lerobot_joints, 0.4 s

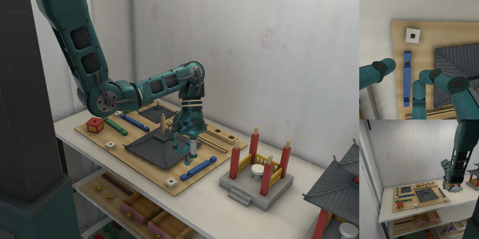R joints 32 6 91 -27 -108 -83, 336 -178 125, 9 21 -97, 72 66 21, 25, tips 0 -44 153, 8 4 153, -8 5 153. Torso joints 826. Base. Camera -465 -523 732, 79 36 -50, 42 -91 2
{"j1.pos": 32.0, "j2.pos": 6.5, "j3.pos": 90.8, "j4.pos": -27.3, "j5.pos": -107.7, "j6.pos": -83.1, "grip.pos": 17, "thumb_x.pos": 0.0, "thumb_y.pos": -44.1, "thumb_z.pos": 152.6, "index_x.pos": 7.6, "index_y.pos": 4.4, "index_z.pos": 152.9, "middle_x.pos": -8.0, "middle_y.pos": 4.6, "middle_z.pos": 152.8, "t1.pos": 826.3, "forward.pos": 0.0, "left.pos": 0.0, "turn_left.pos": 0.0}

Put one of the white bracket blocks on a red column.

{"j1.pos": 23.1, "j2.pos": 6.8, "j3.pos": 85.2, "j4.pos": -35.0, "j5.pos": -105.7, "j6.pos": -89.4, "grip.pos": 17, "thumb_x.pos": 0.0, "thumb_y.pos": -44.3, "thumb_z.pos": 152.6, "index_x.pos": 7.5, "index_y.pos": 4.2, "index_z.pos": 152.8, "middle_x.pos": -7.3, "middle_y.pos": 4.4, "middle_z.pos": 152.5, "t1.pos": 826.3, "forward.pos": -0.1, "left.pos": 0.0, "turn_left.pos": 0.0}
